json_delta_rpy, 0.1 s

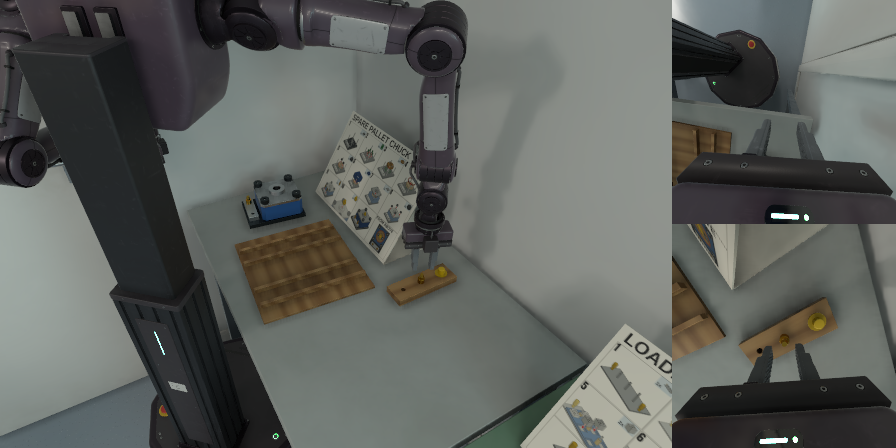R 165 -552 832, 0 0 -100, 31 -95 0, 32. L 228 201 940, 0 0 -100, 70 71 0, 37. Base. Camera -671 -554 1590, 76 21 -61, 24 -97 -2

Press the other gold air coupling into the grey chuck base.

{"right": {"position": {"x": 0.4, "y": -0.1, "z": -9.2}}}
